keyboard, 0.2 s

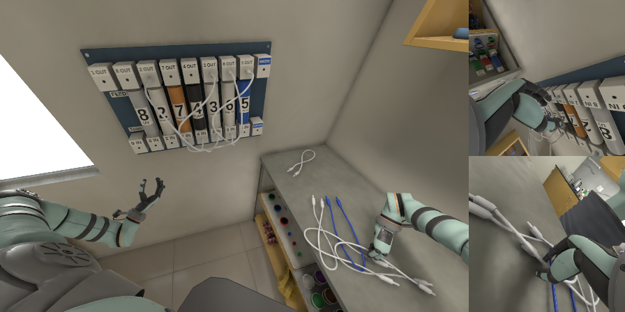R 483 635 190, 0 100 0, -62 0 -78, 6, tips 13 26 104, 13 53 105, 5 37 63. L -335 485 399, 6 -78 63, -64 -51 -57, 37, tips 13 -15 105, 18 -64 105, 3 -64 106. Base. Head 20 40. Camera 1504, -1 66 75, 100 1 0

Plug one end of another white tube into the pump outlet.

R> a1 f2 s1
